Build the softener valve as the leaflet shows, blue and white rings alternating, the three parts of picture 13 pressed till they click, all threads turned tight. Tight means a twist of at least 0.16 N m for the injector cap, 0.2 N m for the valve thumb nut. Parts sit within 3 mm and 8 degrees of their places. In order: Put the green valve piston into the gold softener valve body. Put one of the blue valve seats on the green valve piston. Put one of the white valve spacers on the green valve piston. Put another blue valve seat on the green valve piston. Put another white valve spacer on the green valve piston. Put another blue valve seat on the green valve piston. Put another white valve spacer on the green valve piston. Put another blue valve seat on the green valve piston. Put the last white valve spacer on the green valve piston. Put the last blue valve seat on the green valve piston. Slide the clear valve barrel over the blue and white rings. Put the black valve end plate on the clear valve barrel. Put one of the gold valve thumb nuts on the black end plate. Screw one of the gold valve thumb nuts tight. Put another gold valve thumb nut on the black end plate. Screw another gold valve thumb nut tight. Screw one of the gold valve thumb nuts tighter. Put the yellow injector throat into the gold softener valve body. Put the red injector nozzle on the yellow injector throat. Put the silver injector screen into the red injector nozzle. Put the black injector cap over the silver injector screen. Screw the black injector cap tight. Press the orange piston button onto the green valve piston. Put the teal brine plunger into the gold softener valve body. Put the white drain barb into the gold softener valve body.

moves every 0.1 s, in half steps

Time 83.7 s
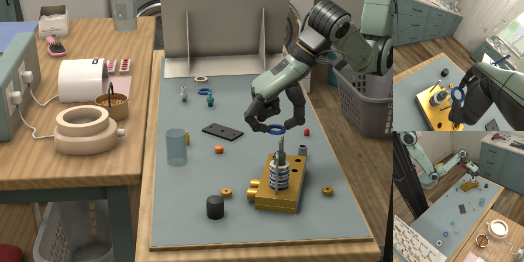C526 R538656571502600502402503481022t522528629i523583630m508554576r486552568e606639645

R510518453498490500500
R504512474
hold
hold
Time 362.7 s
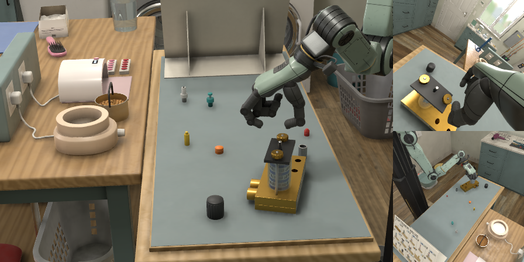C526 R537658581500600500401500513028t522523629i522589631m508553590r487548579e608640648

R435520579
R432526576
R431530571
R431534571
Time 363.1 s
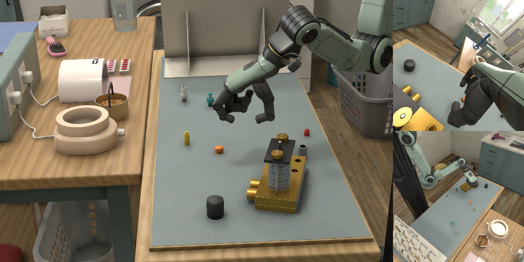C526 R521664600501600500401501513029t522523629i522590631m508553590r487548579e607642655

R429534571
R427534570
R429532571
R429532571
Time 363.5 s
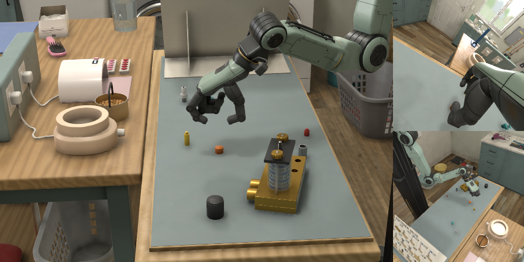C526 R507670614501600500401501513029t522523629i522590631m508553590r487548579e604642659

R429530571
R435528570
R442528566
R454530552
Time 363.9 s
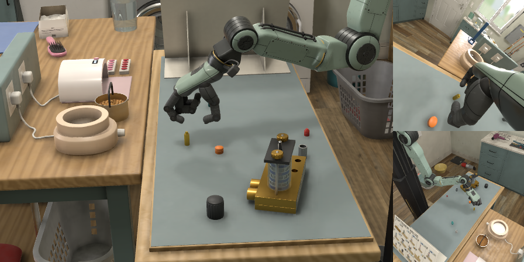C526 R490678632501600500401501513029t522523629i522590631m508553590r487548579e599641661

R468532537
R485524519
R495508505
hold
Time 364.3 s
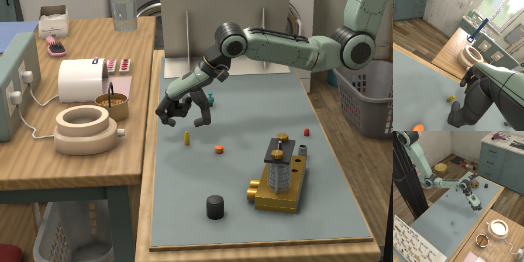C526 R486682637501600500401501513029t522523629i522590631m508553590r487548579e597640662

R500500498500498502500
hold
hold
R500508500
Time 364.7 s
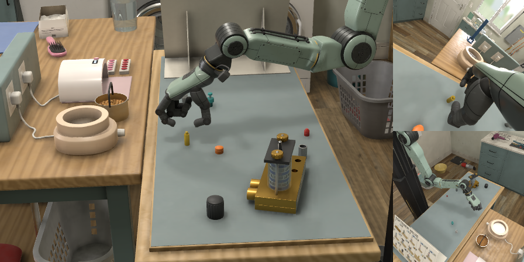C526 R486682637500600500401500512029t522523629i522590631m508553590r487548579e597640662

R500514500t500504500i500496500
R500522500502502500500
R500526500i500496500
R502528500500500500500t501504500i501495500
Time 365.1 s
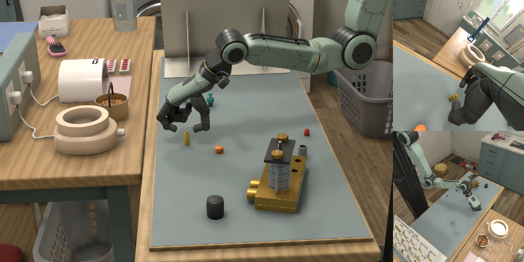C526 R486687637500600501401500513023t522527629i522586631m508553590r487548579e598641662

R500522500i501495500
R500516500t500503500i501495500
R500510500t500503500i501495500
R500506500i500495500
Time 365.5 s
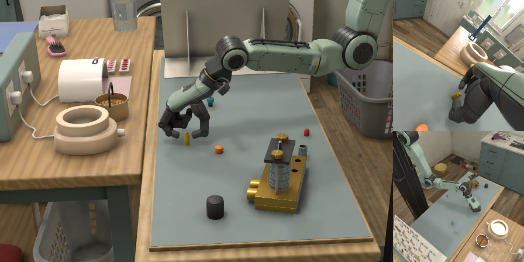C526 R486691637500600500401500513016t522531629i524579631m508553590r487548579e598641662

Rt500503500i500495500
Rt499503500i500495500
Rt500504500i501495500
Rt500504500i501495500
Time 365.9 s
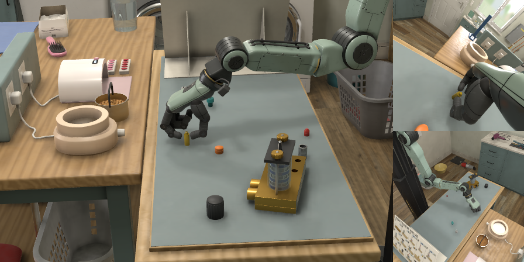C526 R486691637500600500401500513009t522535629i524573631m508553590r487548579e598641662

Rt500504499i501495500
Rt500503499i500495500
Rt500503500i500495500
Rt500500499i500499499
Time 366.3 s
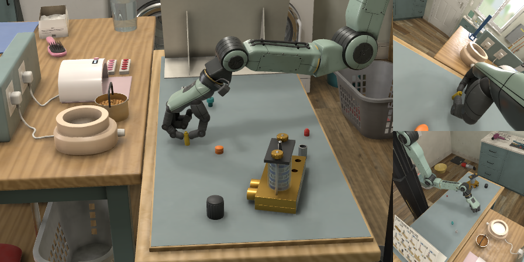C526 R486691637500600500401500513003t522538629i524568632m508553590r487548579e598641662

Rt500502498i500497497m500500498r500501498
R502498499t500505497i501495496m500499496r500500496
R505482495
R515468491t501506498i501495498m500500496r500500497
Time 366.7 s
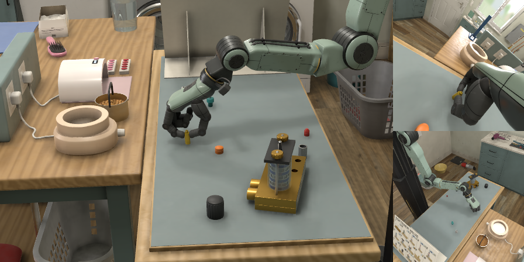C526 R486690637500600500401500513002t522538628i525567630m508552586r487548576e599641662

R535468476m500500496r500500497
R558474459i501495498m500500496r500500497
R572478450501500502500m500500496r500501497
R577480445m500500496r500501497
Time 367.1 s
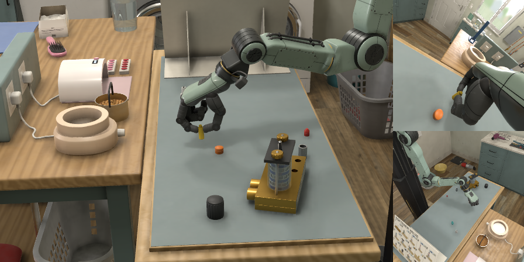C526 R498683629498600501401498513002t522539628i525567630m508552581r487549572e607642663

R580482442
R580484442500500500500m500501497r500501497
R578486441
R579486439500500500500
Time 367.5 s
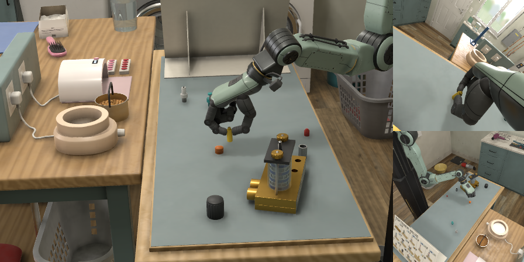C526 R515679616497600501401497513002t522539628i525567630m508553577r487550569e615643665

R579488439500500500500m500501499r500502499
R578490441500500500500
R573492446500500500500
R566496450
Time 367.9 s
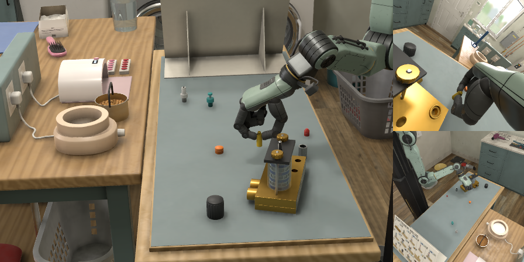C526 R532677603495600502401495514003t522539628i525567630m508554576r487552568e619644666

R551510461
R535520474
R518516486
hold
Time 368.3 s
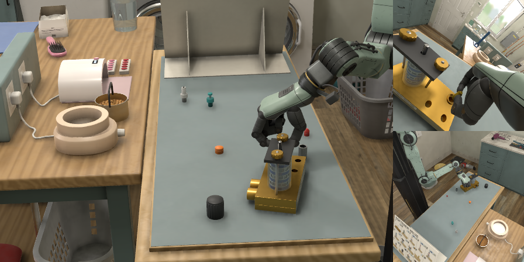C526 R541679597495600502401495514003t522539628i525567630m508554576r487552568e620644666

R500500500500498500500
hold
hold
hold
R500500498498500501500
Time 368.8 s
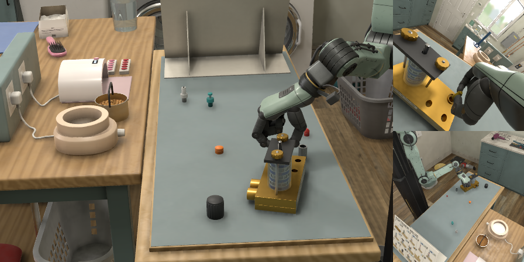C526 R541679597495600502401495513003t522539628i525567630m508554576r487552568e620644666

R502502499
R502504500
R500506500
R500506500
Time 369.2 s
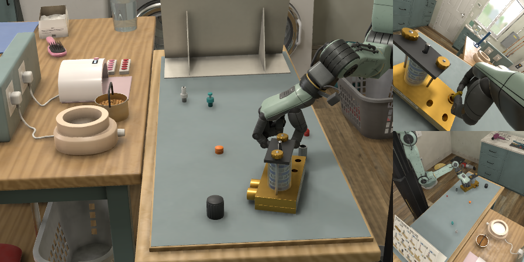C526 R541680597494600501401494513003t522539628i525567630m508554576r487552568e620644667

R500506500
R500506500
R500506500
R500506500
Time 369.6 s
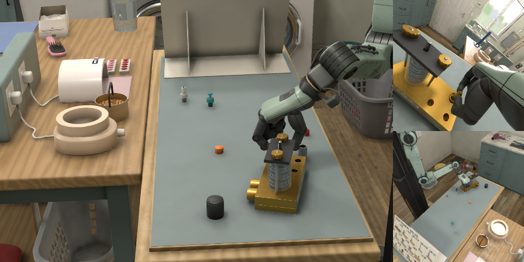C526 R541681597495600501401494513003t522539628i525567630m508554576r487552568e620644667

R500506500
R500504500
R500504500
R500504500
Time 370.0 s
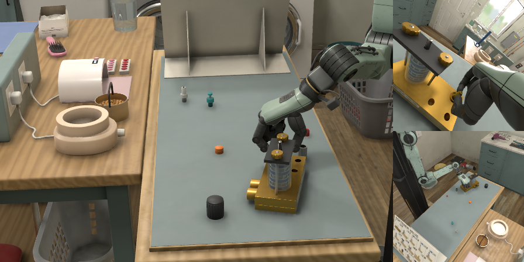C526 R541683597495600501401494513003t522539628i525567630m508554576r487552568e620644667

R500506500
R500506500
R500506500
R500506500
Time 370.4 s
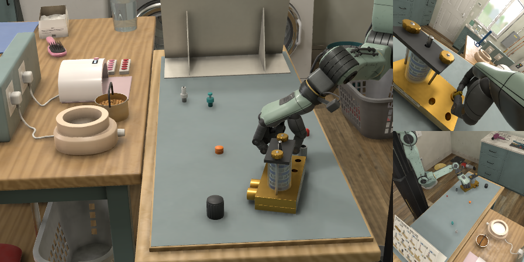C526 R541684597494600501401494513003t522539628i525567630m508554576r487552568e621644668

R500504500
hold
hold
R500502500t500503499i500497499
Rt501500500i500499500
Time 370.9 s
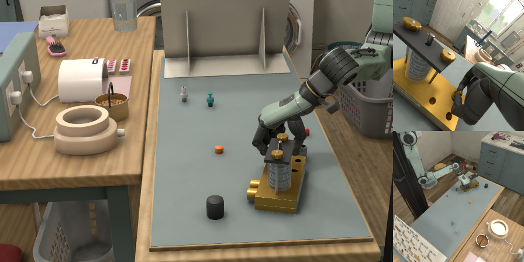C526 R541685597495600501401494513003t522539628i525567630m508554576r487552568e621644668

R500502500t500499500i500501500
hold
Rt500499499i500501499
Rt500498500i500501500
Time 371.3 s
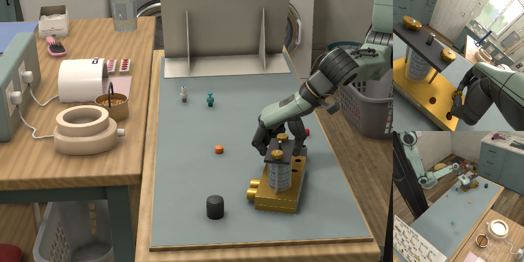C526 R541685596495600501401494513005t522537628i525569630m508554576r487552568e621644668

Rt500495500i500505500m500500501r500500501
R500496500t500492501i499511500m500499506r500498505
R500476502t500491502i498513500m500498509r500499506
R499458504500496500500t500490502i498513500m500499509r500499506
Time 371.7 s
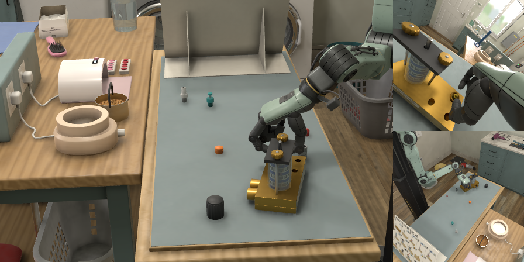C526 R541683597494600501401494513018t522529629i524579630m508553582r487551572e621644668

R500462510499484498500t498491504i498511500m500500506r500499506
R499476520497470497500t499495502m500500504r500498505
R498488524497466497500t500499499r500498504
R500494527497466495500t501502497r500499502
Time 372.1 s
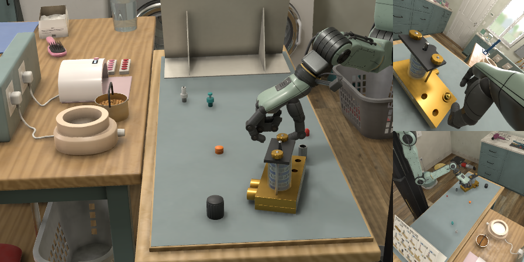C526 R541677600497600498400497494031t521521631i522590630m508552589r487549579e624644672

R502496527495464495500
R502498525495464495500
R504500526496466493500m500500501
R503500528498468493500
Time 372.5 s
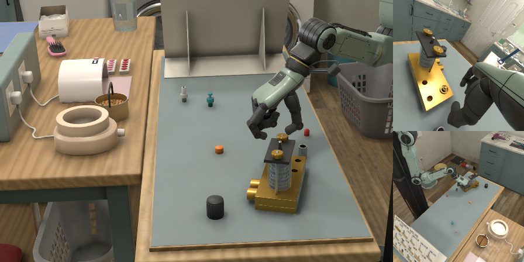C526 R542676607504600495407502464029t522523629i522590630m508552589r487548579e630643676

R505502530498468493500
R507502531498466491500
R509504531498466491500
R510506533498466491500
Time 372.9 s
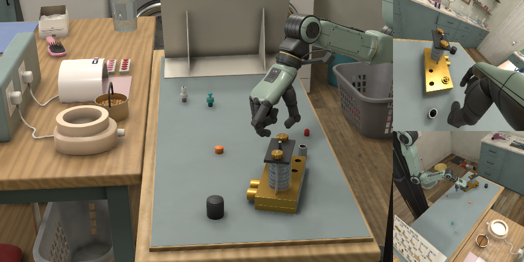C526 R544677613511599495420506441029t522523629i522590630m508552590r487548579e633643675

R514506536498466491500
R516506537498466493500
R519508538496466493500
R523510541496466493500
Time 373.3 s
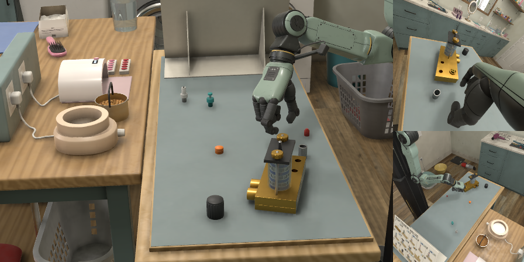C526 R548678622517598495439507421029t522523629i522590630m508552590r487548579e633643673

R526510546495466495500
R530512546495466495500
R531514549495466495500
R533514551495466495500
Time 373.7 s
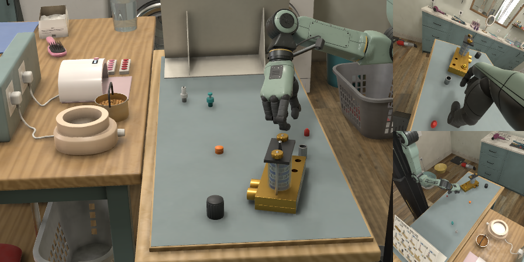C526 R555681633521598495462504408029t522523629i522590630m508552590r487548579e634643670

R534518554495466495500
R534520554495468495500
R530526546495472495500
R522528534497478495500
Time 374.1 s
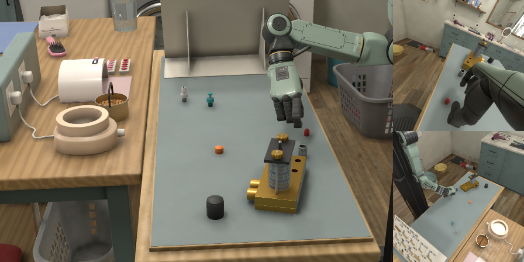C526 R562686643524597495484499401029t522523629i522590630m508552590r487548579e633643668

R512518517501488496500
R503506505
hold
hold
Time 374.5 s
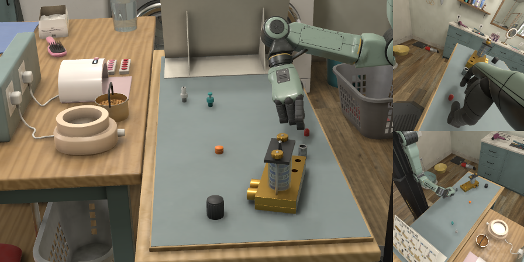C526 R563687645526597496487500401029t522523629i522590630m508552590r487548579e632643668

R506508500t500503500i500496500
R513516497t500504500i501495500
R515522498502500499500i500495500
R513524497t500504500i501495500
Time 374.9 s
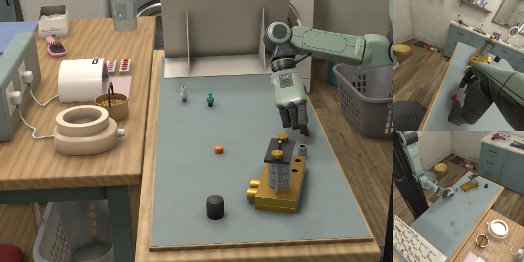C526 R566691644526596497487501401023t522527629i522585630m508552590r487548579e635643668

R509524498t500504500i501495500
R504522499i500495500
R500516500t500503499i500495500
R500510500i500495500
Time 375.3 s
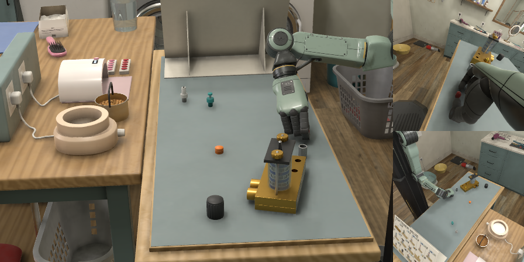C526 R567695644526596497487501401016t522531629i523579631m508552590r487548579e636643668

Rt500503500i500495500
R500502500t500503500i500495500
Rt500504500i500495500
Rt500504500i501495500
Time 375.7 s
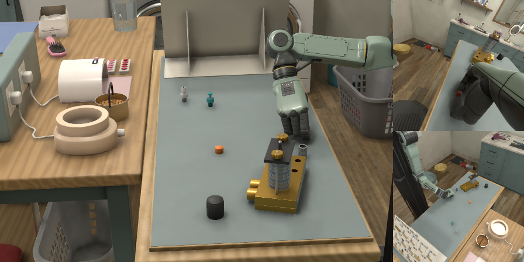C526 R567696644526596497487501401008t522535629i524572631m508552590r487548579e636643668

Rt500504500i501495500
Rt500504500i501495500
Rt500503500i500495500
Rt500500499i500499499
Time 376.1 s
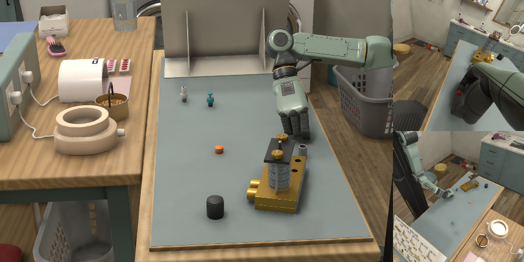C526 R567696644526596497487501401003t522538629i524568632m508552590r487548579e636643668

Rt500502498i500497497m500500497r500500498
Rt501505497i501496496m500499496r500500496
R500496500i501496498
R499480496t501506498i501495498m500500496r500500496
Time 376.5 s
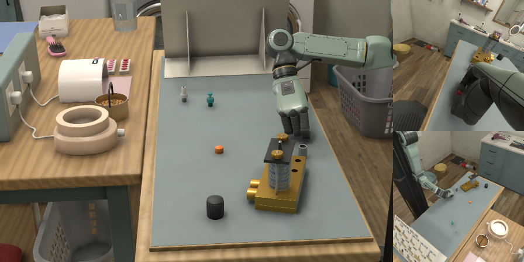C526 R567695644526596497487501401002t522538628i525567630m508551586r487548576e636643668

R493466488500504500500m500500496r500500497
R478464466500512500500i501494498m500500496r500500497
R464470444498522500500m500500496r500501497
R458476428498528500500
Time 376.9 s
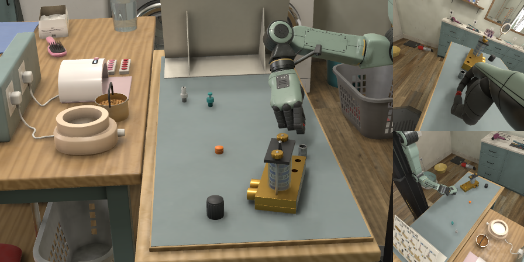C526 R561688635526596494475501403002t522539628i525567631m508552580r487549571e634643669

R456480419498530501500m500500496r500501497
R457478415495530503500
R459478416495530503500m500501498r500501498
R460478414496530501500
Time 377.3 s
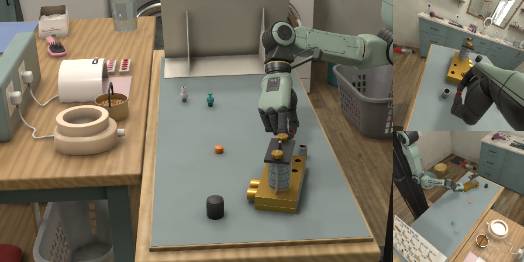C526 R551683615524596488454500411002t522539628i525567631m508552577r487550569e630643671

R461478414496530501500m500502499r500502498
R464480421495530503500
R466484430497528503500
R472498446498522501500
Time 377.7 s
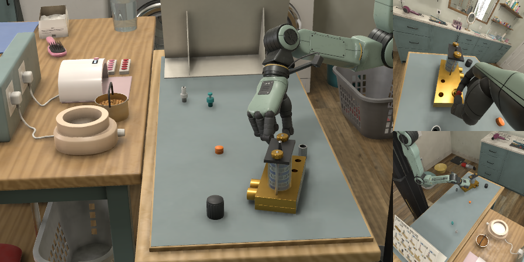C526 R543679598520596482437499423003t522539628i525567631m508554576r487552567e624644671

R481514462498516501500
R488512481
hold
R500502502
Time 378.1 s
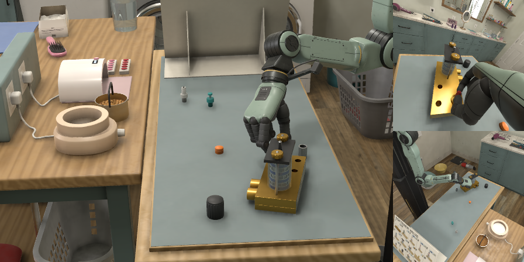C526 R541681595519596481433498426003t522539628i525567631m508554576r487552567e622644670

R501502502
hold
hold
R500500500501500502500
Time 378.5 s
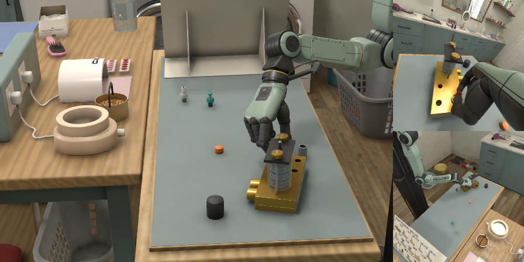C526 R541681595518596480433498426003t522539628i525567631m508554576r487552567e623644670

R500502502505500505500
R500502502505500503500
R500504500
R498506500
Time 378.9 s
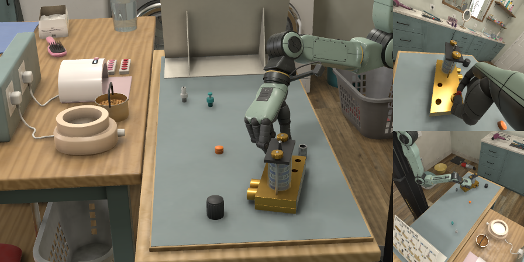C526 R541682595516597483433498426003t522539628i525567631m508554576r487552567e623644670

R500506500
R500504500
R500506500
R500506500
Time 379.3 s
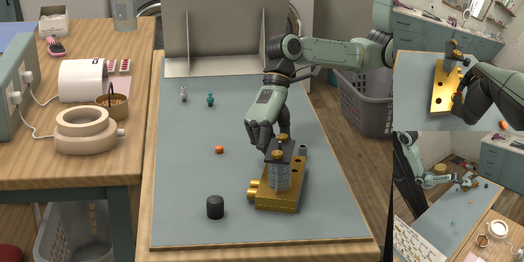C526 R541683595516597483433498426003t522539628i525567631m508554576r487552567e623644670

R500506500
R500504500
R500502500
R500502500
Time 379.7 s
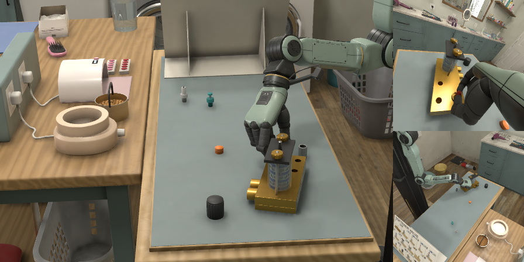C526 R541684595516597483433498426003t522539628i525567631m508554576r487552567e623644670

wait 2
R500502500t500503499i500497498
R500504500t500501500i500499500
Rt500499500i500501500
hold
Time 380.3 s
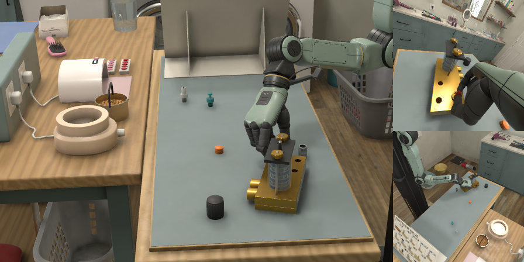C526 R541684595516597483433498426004t522538628i525568631m508554576r487552567e623644670

Rt500499500i500501500
Rt500498500i500501500
Rt500494500i499505500m500500501r500500501
R500496500t500491501i498512499m500499506r500498505
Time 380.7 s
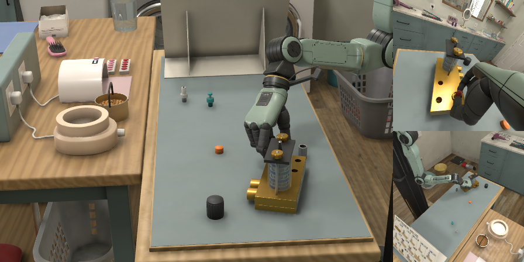C526 R541685595516597483433498426011t522533628i524572631m508554577r487552568e623644670

R502476500t500491501i498513500m500500507r500498506
R503456503501504502500t500491501i499512500m500500507r500499506
R512456509507516504500t498491506i499510501m500500507r500499506
R525468516512528503500t496492509i498510505r500499506
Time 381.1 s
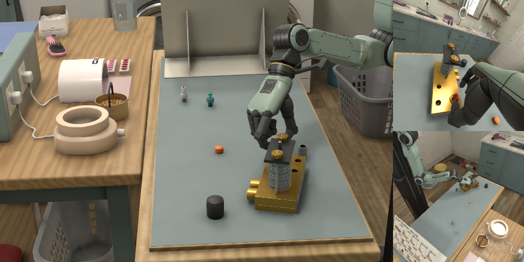C526 R543676597513598485427499432030t521521633i522588631m508553587r487549576e625644671

R531480518513532505500t497496506m500499504r500499504
R529488517515532506500t499499501
R527492517516532504500t500501498
R524496518516530504500t501501498r500500501
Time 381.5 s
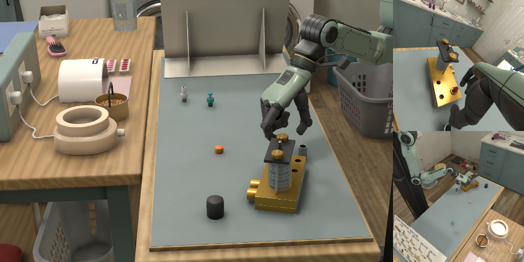C526 R549674601507600494412503453035t519519635i521593635m508552590r487549579e630643677

R522498518517530504500t502501498
R524500518519530505500
R524504520521528507500
R523508524521526507500
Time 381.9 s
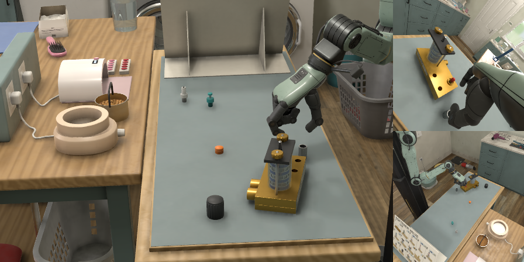C526 R554674606501600507403503475034t521520634i521593635m508552590r487549580e630643680

R520512526521528507500
R518516525519530507500
R517518523517530504500
R513520522516530502500
